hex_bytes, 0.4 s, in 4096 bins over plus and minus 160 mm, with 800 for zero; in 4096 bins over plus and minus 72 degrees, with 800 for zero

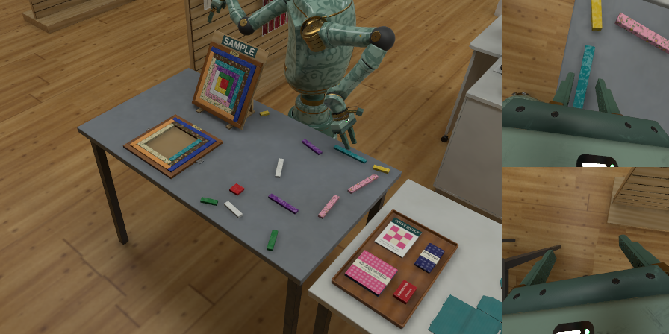R -204 1158 2557, -34 93 16, 36 -3 93, 110. L 420 1253 1534, 38 87 -32, -65 0 -76, 38. Base. Camera 1313, 0 67 74, 100 0 0

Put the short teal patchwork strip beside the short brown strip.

8008008008008008000007707FA8F37F0809808A68800800800
